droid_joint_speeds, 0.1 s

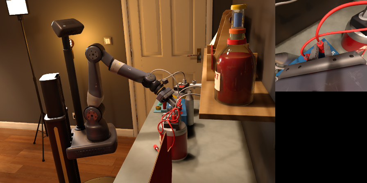R joints 15 14 103 -59 25 72, 528 -204 186, 61 -53 -60, -65 -76 1, 20. Torso joints 398. Base. Camera 171 -1407 733, 11 94 -34, 99 -14 -8

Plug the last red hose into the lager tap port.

[0.00, 0.05, 0.11, -0.33, -0.08, 0.36, 1.00, 0.000, 0.000, 0.000, 0.00]
